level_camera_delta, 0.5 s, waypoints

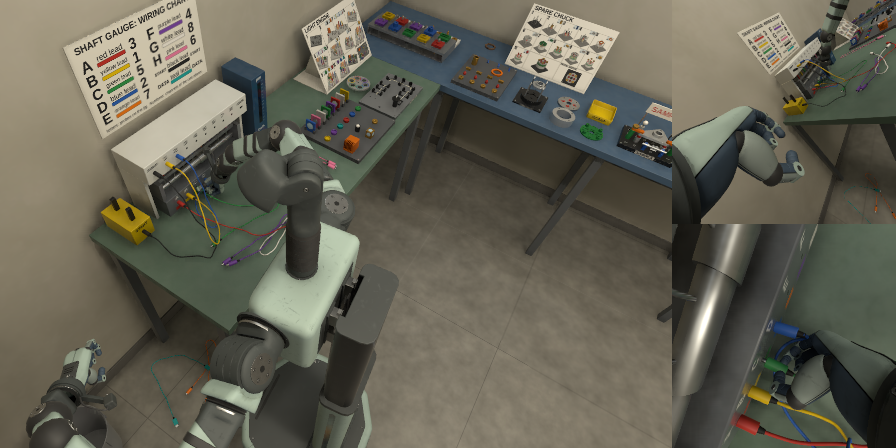R -384 1214 1063, -82 51 -26, 36 81 46, 2, tips 13 28 90, 15 48 92, 5 38 52, -8 36 47. L -438 1005 366, 12 91 39, 34 33 -88, 14, tips 14 -21 90, 14 -58 92, 5 -37 62, -8 -34 56. Base. Camera 2106, 7 79 62, 100 -8 0

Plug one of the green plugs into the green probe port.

R488495506501499501498t505518490i504483489m500500500r500500500 L499500501500500500499t500500500i500500500m500500500r500500500 B500500500
